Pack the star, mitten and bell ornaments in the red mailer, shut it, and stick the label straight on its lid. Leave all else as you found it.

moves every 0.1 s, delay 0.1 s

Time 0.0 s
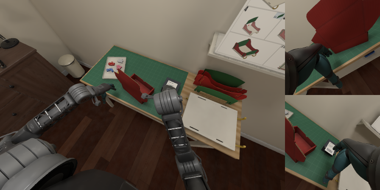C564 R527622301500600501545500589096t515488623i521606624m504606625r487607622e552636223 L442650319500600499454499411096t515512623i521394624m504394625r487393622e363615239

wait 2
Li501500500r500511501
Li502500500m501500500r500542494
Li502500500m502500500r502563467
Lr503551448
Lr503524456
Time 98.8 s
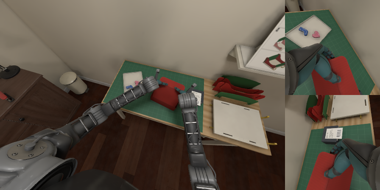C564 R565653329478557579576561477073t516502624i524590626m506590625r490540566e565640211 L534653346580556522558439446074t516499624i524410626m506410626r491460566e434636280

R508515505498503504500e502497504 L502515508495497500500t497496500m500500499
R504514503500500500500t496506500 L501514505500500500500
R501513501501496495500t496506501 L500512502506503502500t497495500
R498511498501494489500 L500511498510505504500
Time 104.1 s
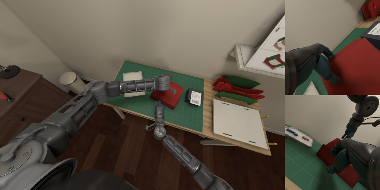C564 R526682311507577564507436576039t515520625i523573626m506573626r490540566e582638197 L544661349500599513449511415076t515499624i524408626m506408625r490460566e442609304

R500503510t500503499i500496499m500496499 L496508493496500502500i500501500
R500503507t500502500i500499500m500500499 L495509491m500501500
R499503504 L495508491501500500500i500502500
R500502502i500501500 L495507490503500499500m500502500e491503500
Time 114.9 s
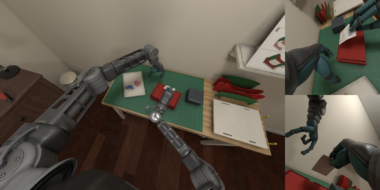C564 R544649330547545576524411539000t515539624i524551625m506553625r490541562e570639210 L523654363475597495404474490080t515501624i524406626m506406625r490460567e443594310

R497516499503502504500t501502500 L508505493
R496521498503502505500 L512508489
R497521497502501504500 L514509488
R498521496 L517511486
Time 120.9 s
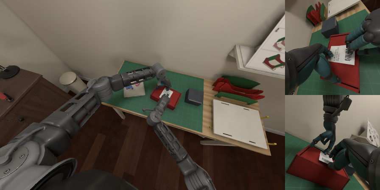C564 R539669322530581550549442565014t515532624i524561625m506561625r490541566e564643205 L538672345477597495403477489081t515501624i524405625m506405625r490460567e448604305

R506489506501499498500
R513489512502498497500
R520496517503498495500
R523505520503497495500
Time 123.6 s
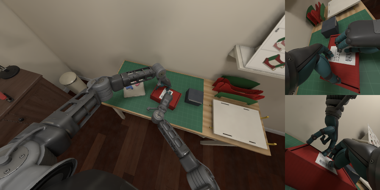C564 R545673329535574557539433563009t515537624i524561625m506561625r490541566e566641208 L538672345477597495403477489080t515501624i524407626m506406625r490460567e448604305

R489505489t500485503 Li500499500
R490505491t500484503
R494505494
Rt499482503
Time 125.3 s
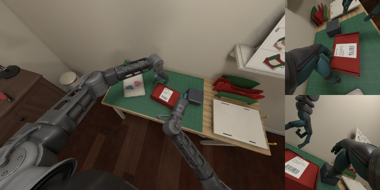C564 R560648309535574557539433564073t515501625i524589626m506589625r490541566e584638190 L529658352475597495404475489081t515501624i523405626m506405625r490460567e442599309

R505496496 L465475531
L469478527
L476483521
L485490513
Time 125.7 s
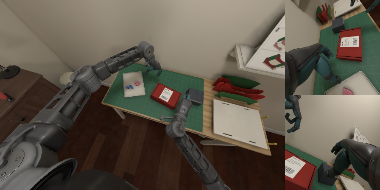C564 R562646307535574557539433563070t515504624i524589626m506589625r490541566e587636187 L515648364475597495404475489081t515501624i523405625m506405625r490460567e434594311

L494495506
hold
hold
hold
hold
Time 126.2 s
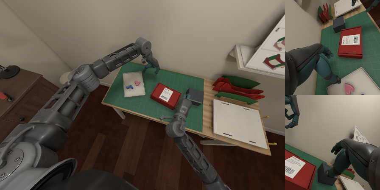C564 R562646307535574557539433563070t515504624i524589626m506589625r490541566e587636188 L513646366475597495404475489081t515501624i523405625m506405625r490460567e433592312

hold
R501500500
hold
hold
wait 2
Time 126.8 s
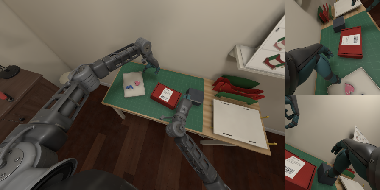C564 R563646307535574557539433563070t515504624i524589626m506589625r490541566e587636188 L513646366475597495404475489081t515501624i523405625m506405625r490460567e433592312

hold
hold
hold
hold
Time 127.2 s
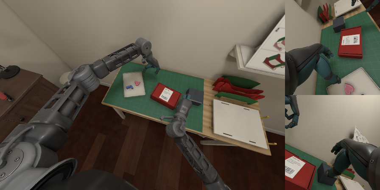C564 R563646307535574557539433563070t515504624i524589626m506589625r490541566e587636188 L513646366475597495404475489081t515501624i523405625m506405625r490460567e433592312

hold
hold
hold
hold
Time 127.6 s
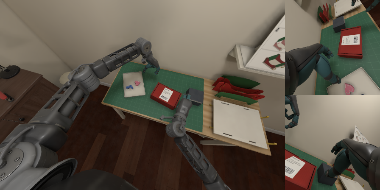C564 R563646307535574557539433563070t515504624i524589626m506589625r490541566e587636188 L513646366475597495404475489081t515501624i523405625m506405625r490460567e433592312

done
